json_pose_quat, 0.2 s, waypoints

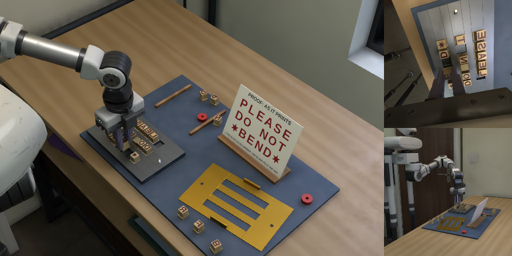R 586 35 60, -1 0 -100, 98 -20 -1, 16. Base. Camera -46 -636 1036, 56 41 -72, 59 -81 0
{"arm": {"position": [0.586, 0.035, 0.060], "rotation": [0.002, -0.774, -0.633, 0.002], "gripper": 0.016}, "base": [0.000, 0.000, 0.000]}

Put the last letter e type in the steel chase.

{"arm": {"position": [0.586, 0.035, 0.054], "rotation": [0.002, -0.778, -0.629, 0.001], "gripper": 0.000}, "base": [0.000, 0.000, 0.001]}
